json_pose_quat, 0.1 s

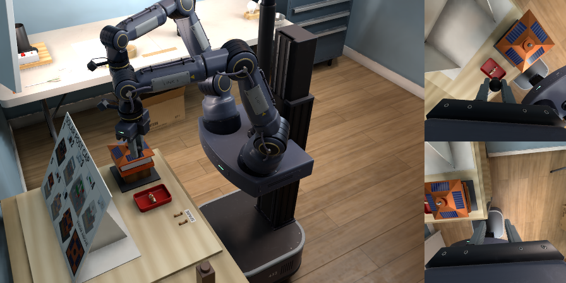R 449 -148 223, 0 0 -100, 1 -100 0, 42. L 504 131 212, 0 0 -100, -77 -63 0, 25. Base. Camera 731 1054 978, -36 -69 -62, -88 47 -1
{"right": {"position": [0.449, -0.148, 0.223], "rotation": [0.001, -1.000, -0.005, -0.001], "gripper": 0.042}, "left": {"position": [0.504, 0.131, 0.212], "rotation": [0.001, 0.904, -0.428, 0.000], "gripper": 0.025}, "base": [0.000, 0.000, 0.000]}

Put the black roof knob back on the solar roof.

{"right": {"position": [0.436, -0.192, 0.226], "rotation": [-0.001, -1.000, -0.004, 0.000]}, "left": {"position": [0.501, 0.083, 0.216], "rotation": [0.001, 0.933, -0.360, 0.000], "gripper": 0.019}}
